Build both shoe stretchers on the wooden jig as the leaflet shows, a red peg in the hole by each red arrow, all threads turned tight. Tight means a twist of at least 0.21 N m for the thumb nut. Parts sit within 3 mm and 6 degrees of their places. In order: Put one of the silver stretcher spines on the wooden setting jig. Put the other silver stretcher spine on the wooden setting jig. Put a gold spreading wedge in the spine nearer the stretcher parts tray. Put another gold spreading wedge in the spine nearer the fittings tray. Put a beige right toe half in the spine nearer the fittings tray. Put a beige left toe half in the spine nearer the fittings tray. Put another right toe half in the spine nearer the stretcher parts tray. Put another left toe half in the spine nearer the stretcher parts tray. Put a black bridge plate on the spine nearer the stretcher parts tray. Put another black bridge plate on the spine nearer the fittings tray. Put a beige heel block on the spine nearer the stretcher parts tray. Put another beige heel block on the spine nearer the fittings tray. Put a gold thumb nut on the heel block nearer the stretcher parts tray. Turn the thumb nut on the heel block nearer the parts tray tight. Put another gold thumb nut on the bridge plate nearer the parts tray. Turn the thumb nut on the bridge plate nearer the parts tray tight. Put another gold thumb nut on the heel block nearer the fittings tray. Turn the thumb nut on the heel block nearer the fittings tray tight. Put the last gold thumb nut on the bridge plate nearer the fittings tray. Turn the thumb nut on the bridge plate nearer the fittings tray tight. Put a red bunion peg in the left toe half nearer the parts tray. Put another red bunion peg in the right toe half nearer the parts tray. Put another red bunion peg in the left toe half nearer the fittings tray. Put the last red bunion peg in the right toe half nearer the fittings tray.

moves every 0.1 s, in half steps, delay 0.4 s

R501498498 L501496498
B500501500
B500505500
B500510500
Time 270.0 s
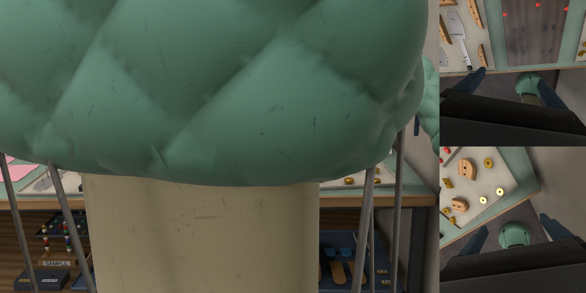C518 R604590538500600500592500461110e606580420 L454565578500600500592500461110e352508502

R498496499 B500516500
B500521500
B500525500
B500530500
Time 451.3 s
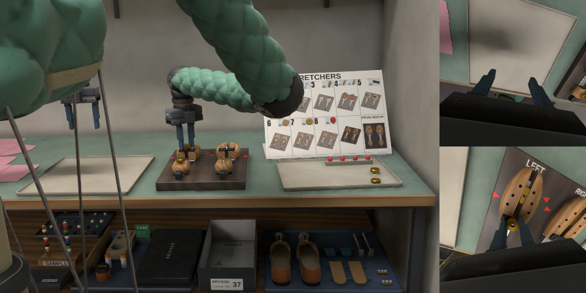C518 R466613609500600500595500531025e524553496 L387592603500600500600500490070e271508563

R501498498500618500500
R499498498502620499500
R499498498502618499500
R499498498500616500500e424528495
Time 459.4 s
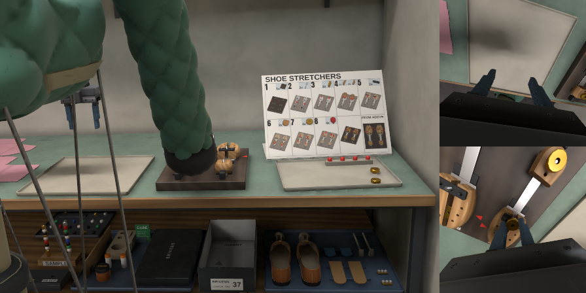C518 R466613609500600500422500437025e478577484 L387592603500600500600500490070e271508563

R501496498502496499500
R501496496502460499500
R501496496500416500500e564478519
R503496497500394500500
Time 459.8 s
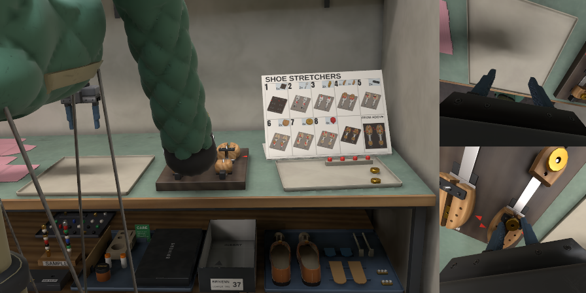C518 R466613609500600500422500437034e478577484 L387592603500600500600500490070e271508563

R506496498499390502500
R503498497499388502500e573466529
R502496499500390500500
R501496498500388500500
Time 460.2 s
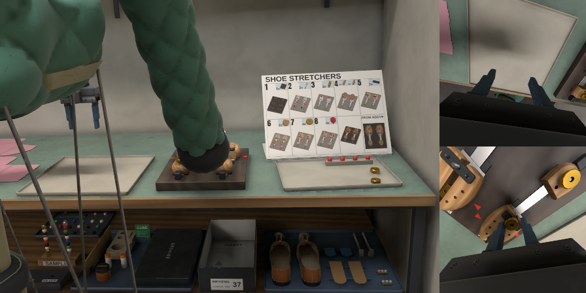C518 R466613609501600500463501407034e489574485 L387592603500600500600500491070e271508563

R499494498501388502500e560456533
R501496498499390502500
R503496497498390501500
R501496498500390500500
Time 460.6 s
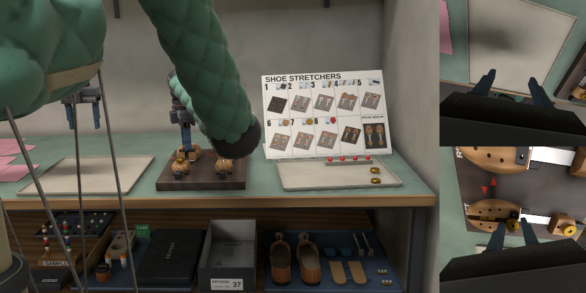C518 R466613609501600500545500411034e505568488 L387592603500600500600500490070e271508563

R501494498501390502500
R501496498499392502500e539452534
R501496498500388500500
R501496498500392500500
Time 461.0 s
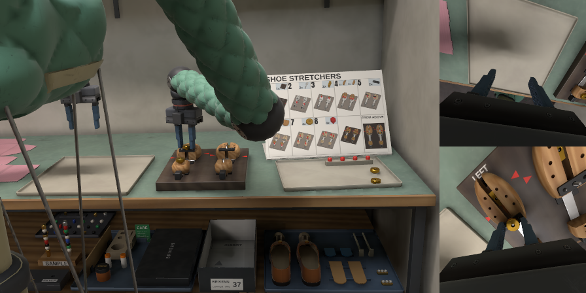C518 R466613609501600500596499474034e517559493 L387592603500600500600500490070e271508563

R499496498500390500500
R501496498500390500500
R501496498498388501500
R501496498498390501500
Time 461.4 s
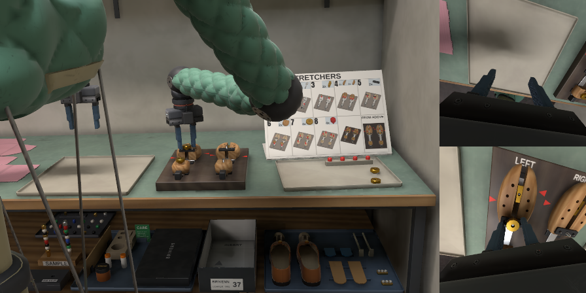C518 R466613609501600500585499553034e527549498 L387592603500600500600500490070e271508563

R501494498501390502500
R501496498501388502500
R501496498500392500500e508458533
R501496498500420500500
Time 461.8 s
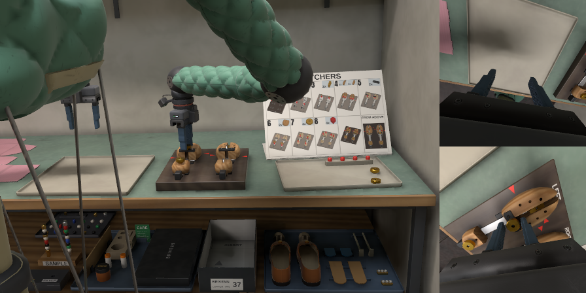C518 R466613609501600500518500598034e533541502 L387592603500600500600500490070e271508563

R501494498500452500466
R499496496500478500500
R499496498
hold
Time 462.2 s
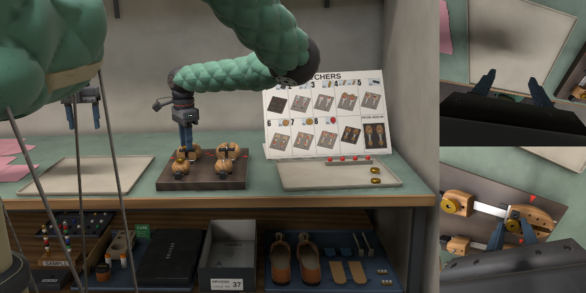C518 R466613609500600500446500584034e537532507 L387592603500600500600500490070e271508563

R501498498500506500500
R499498498500542500500
R499500498500584500500
R499500498500606500500
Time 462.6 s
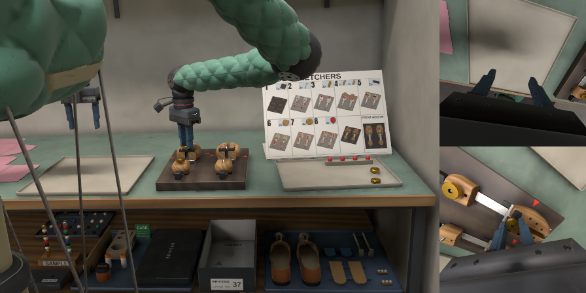C518 R466613609500600500438500578025e537532507 L387592603500600500600500490070e271508563

R499500498501612502500
R499500498501612502500
R501500498500610500500e466536491
R499500498500610500500
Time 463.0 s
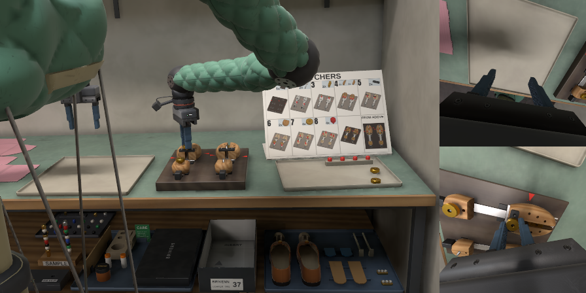C518 R466613609500600500485500599025e535537504 L387592603500600500600500490070e271508563

R499500498500612500500
R499500498500612500500
R499500498502610499500
R499500498502612499500
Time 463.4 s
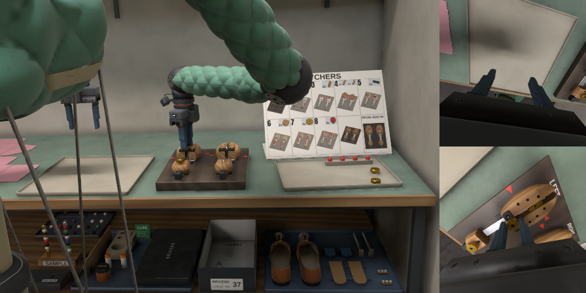C518 R466613609500600500562500578025e530546500 L387592603500600500600500490070e271508562

R499500498501610502500e449536490
R501500498501612502500
R501500498500612500500
R499500498502614499500
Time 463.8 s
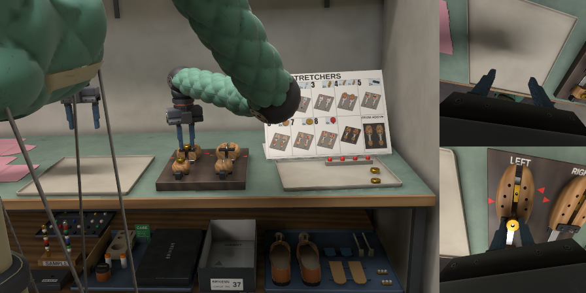C518 R466613609501600500600499507025e522555495 L387592603500600500600500490070e271508563

R499500498502612499500e435534492
R499500498500612500500
R499500498500612500500
R499500498500612500500e426526495
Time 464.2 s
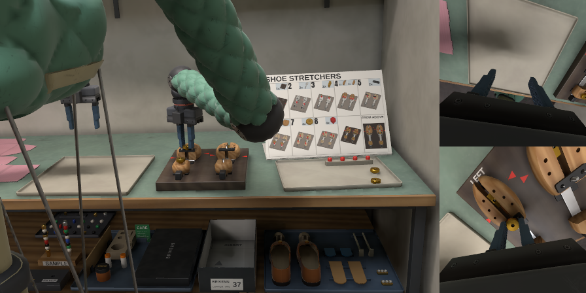C518 R466613609500600500573500431025e511564490 L387592603500600500600500490070e271508563

R499500498502608499500
R499500498502584501500
R499500498501554502500
R499500498501528502500
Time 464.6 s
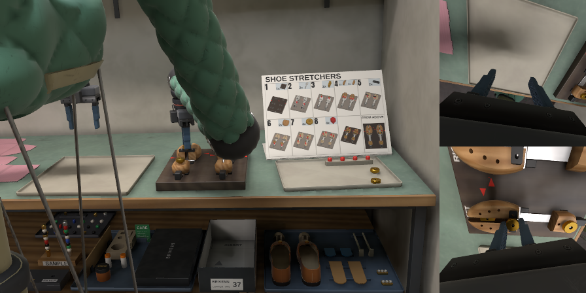C518 R466613609501600500498500400025e497571487 L387592603500600500600500490070e271508563

hold
hold
R499500498500532500500
R499500498500556500500e460502507
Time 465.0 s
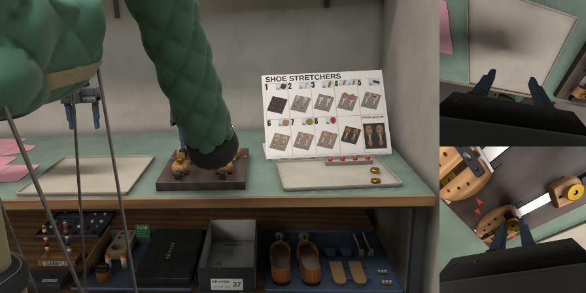C518 R466613609500600500458500409025e489574485 L387592603500600500600500490070e271508563

R499500498500550500500
R501500498500532500500
R501500498501518502500
hold
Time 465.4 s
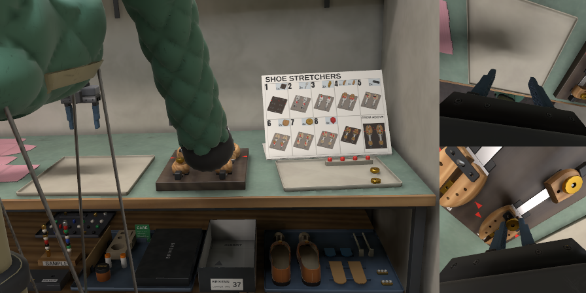C518 R466613609500600500441500419026e485575485 L387592603500600500600500490070e271508563

hold
hold
hold
R501500496500502500510
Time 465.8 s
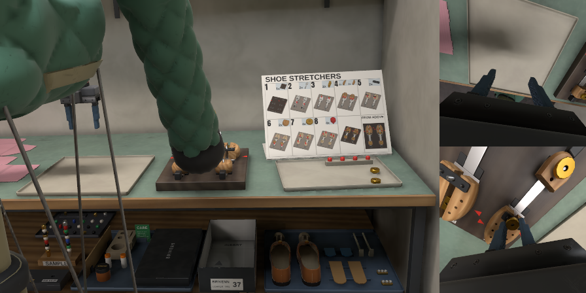C518 R466613609500600500431500428026e482576484 L387592603500600500600500491070e271508563

R501500496500502500508
hold
R501496498
R501492498
R501474498
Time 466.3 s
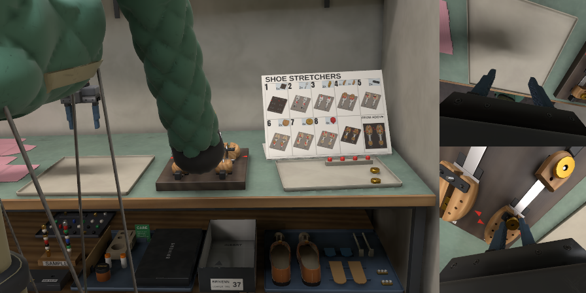C518 R466614609500600500431500428037e482576484 L387592603500600500600500490070e271508563

R507456496500496500500
R539456483500480500500
R574464468500462500500e576492490
R595480460500454500500e596490480
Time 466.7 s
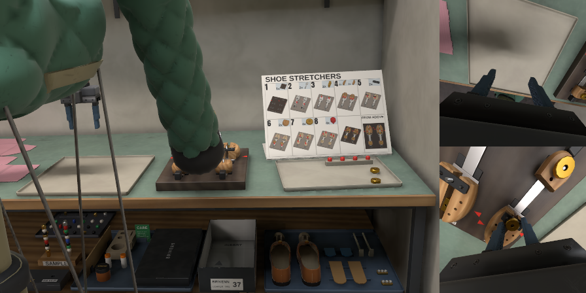C518 R466613609500600500430500428034e482576484 L387592603500600500600500490070e271508563

R601492460500450500500e595486476
R602498458500448500500e594484473
R600498458500450500503e592480471
R600498458498450501500e592476471
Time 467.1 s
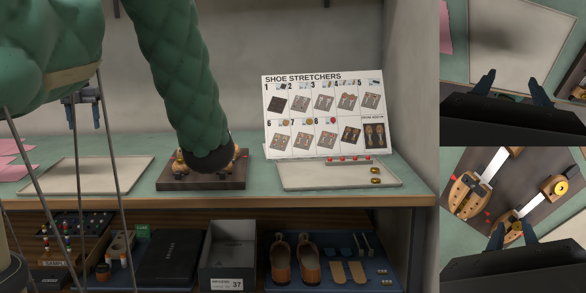C518 R476605605500600500445500416034e496575480 L387592603500600500600500490070e271508563

R597496459498450501505
R600498458500448500500
R598498459501450502500
R600496458501450502500
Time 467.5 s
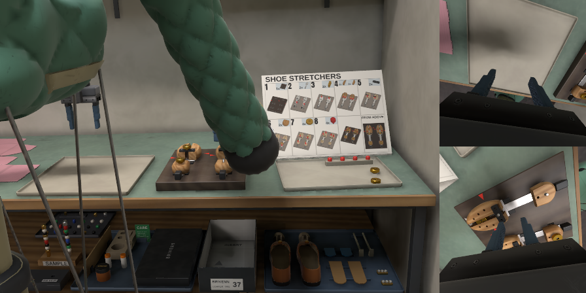C518 R498605596501600500480501402037e516572471 L388592603500600500600500490070e271508563

R600496458500450500500
R597498459500452500500e575456470
R600498458500450500503
R600496458500450500500
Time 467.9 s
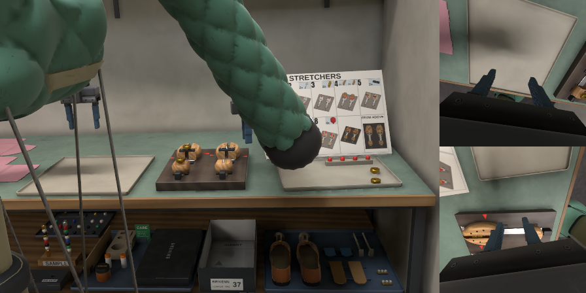C518 R519605588500600500520500402039e535566461 L387592603500600500600500490070e271508563

R600498458500448500500
R597498459500450500500
R598498459500450500500
R598498459500450500500
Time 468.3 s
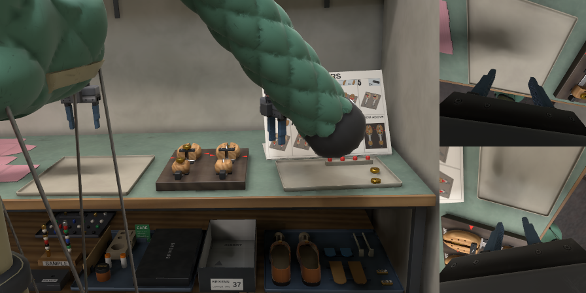C518 R541605579500600500555500416042e552557451 L387592603500600500600500490070e271508562

R600498458500450500500
R598498459500450500500
R597502459500450500500
R595510460500450500500
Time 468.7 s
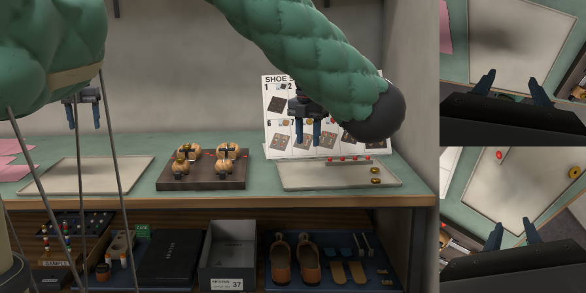C518 R562605571500600500582500443042e564547442 L387592603500600500600500490070e271508562

R595522460500452500500
R582540466500456500500
R567556472499462498500
R542554481499474498500
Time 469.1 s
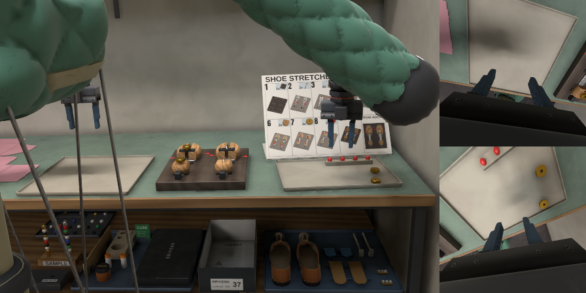C518 R584606562500600500598500478042e572538435 L388592603500600500600500490070e271508562

R516540491502484499500
R501520496
R497504497
hold
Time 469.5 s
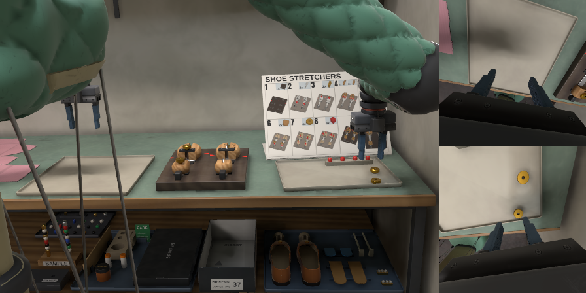C518 R601616555500600500600500509042e574536434 L388592603500600500600500490070e271508562

hold
hold
hold
hold
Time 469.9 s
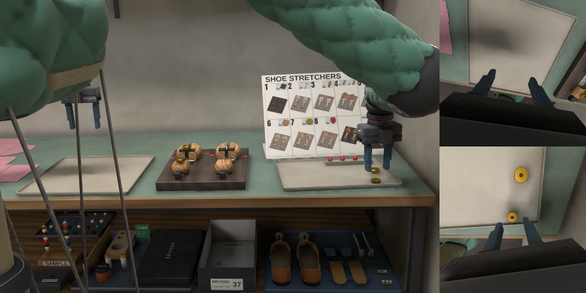C518 R602620555500600500599500514042e574537433 L388592603500600500600500490070e271508562

R498498501
hold
R498496499
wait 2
R499520498500496500500
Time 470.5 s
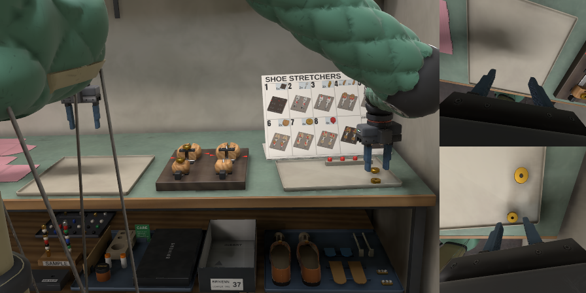C518 R602620555500600500599500513042e573537434 L388592603500600500600500490070e271508562

R499542498500494500500
R498542499500494500500
R500528500499498498460
R499512498499500498460
R497500497500500500460
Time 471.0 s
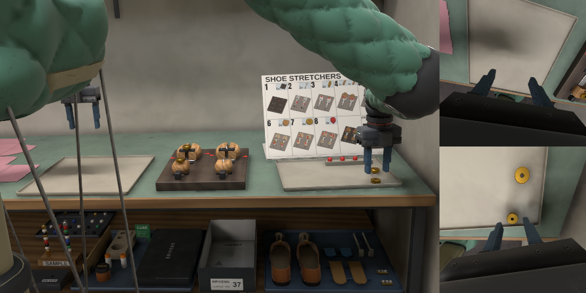C518 R602625555500600500599500516042e572539435 L388592603500600500600500490070e271508562

hold
R499492498
R500474500
R498452501500498500500e512484507
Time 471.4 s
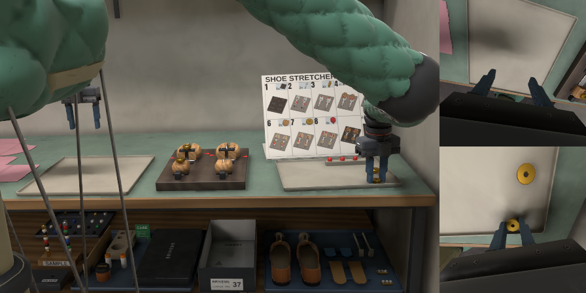C518 R602629555500600500599500517026e571540436 L388592603500600500600500490070e271508562

R488424501500486500500e521472502
R473408502500470500500
R448416507500454500500
R424434512500442500500
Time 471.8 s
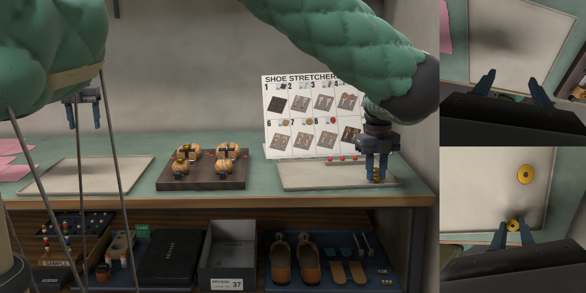C518 R601624555500600500598500517026e573538435 L388592603500600500600500490070e271508562

R409454516498434501500
R399468519498430501500
R395482520501430502500
R393488519501428502500
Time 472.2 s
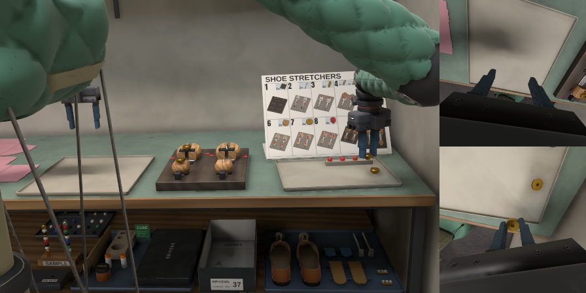C518 R591607557501600501588499548026e578531432 L388591602500600500600500491070e271508562

R396494516500428500500
R399496517500430500500
R397496518500430500500
R393498519500428500500
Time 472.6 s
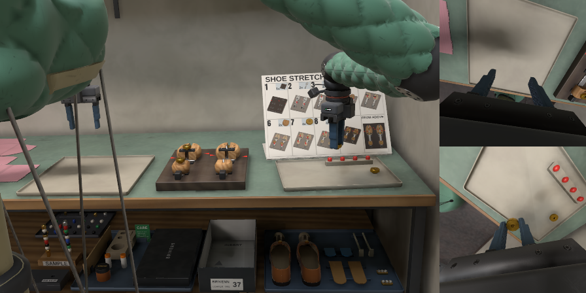C518 R569603562500600500551500586026e577531436 L388592603500600500600500490070e271508562

R399496517500430500500
R393498519499426502500
R397498518499426502500
R397496518500430500500
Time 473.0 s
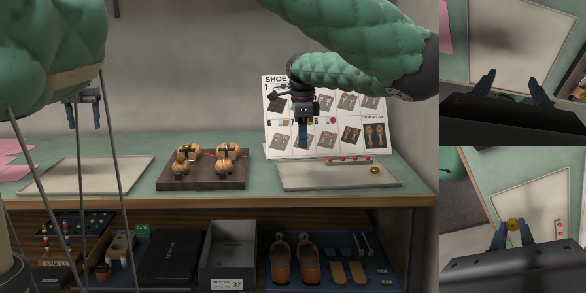C518 R547603566501600500499500600026e575532443 L388592603500600500600500490070e271508562

R399496517500430500500
R394496516501428502500
R399496517501430502500
R406498515500434500500
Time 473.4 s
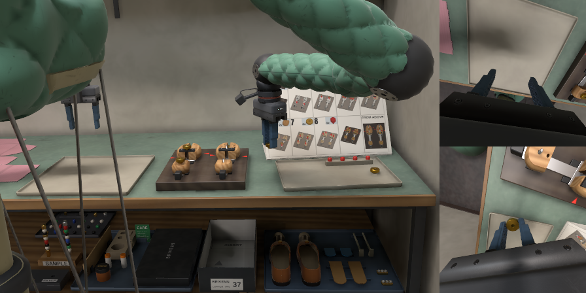C518 R524603570500600500447501585026e571534453 L387592603500600500600500490070e271508562

R428498511500448500500
R452498506501466502500
R478496502501484502500
hold
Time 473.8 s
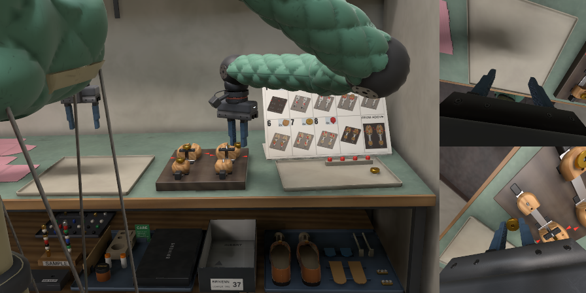C518 R502603575501600500411501546026e566535466 L387592603500600500600500490070e271508562

hold
hold
hold
hold
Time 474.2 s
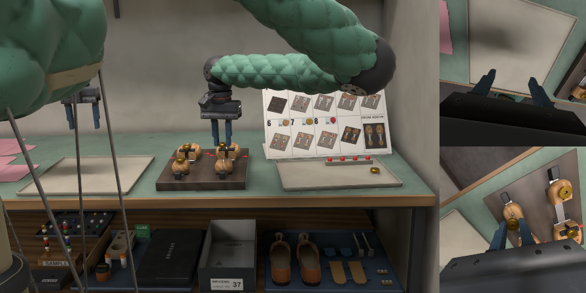C518 R495603576500600500405500531026e564535470 L387592603500600500600500490070e271508562

hold
R503498495
hold
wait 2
R499516498
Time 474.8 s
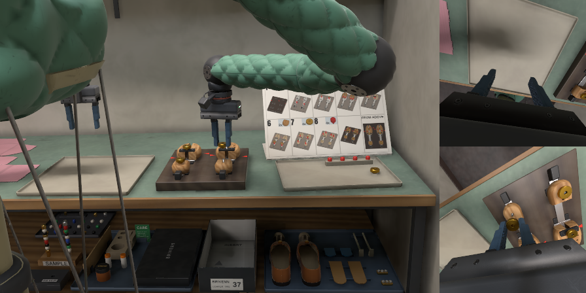C518 R495603576500600500405500531026e564535470 L387592603500600500600500490070e271508562

R499536498
R501536496502500499500
R501522498
R501512498
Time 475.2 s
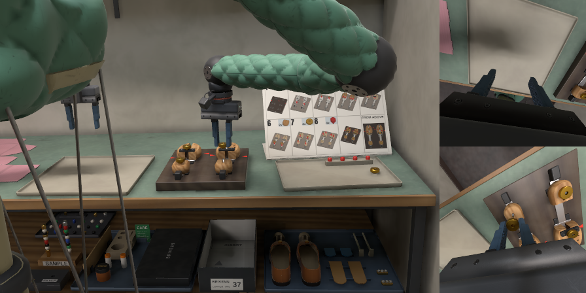C518 R495604576500600500405500531026e564535470 L387592603500600500600500490070e271508562

R501508498
R501510498
R501510498500508500500
R501506498500548500500
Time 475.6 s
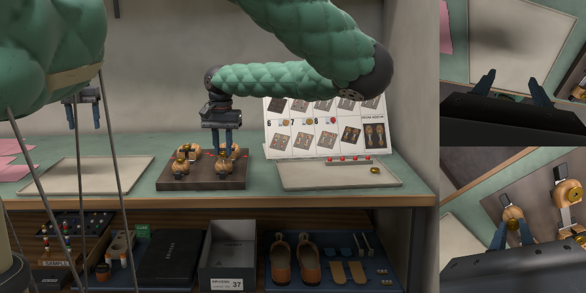C518 R495611576500600500405500531026e562537469 L387592603500600500600500490070e271508562

R501500496500592500500
R501500496500614500500
R499500496500616500500
R499500498500620500500
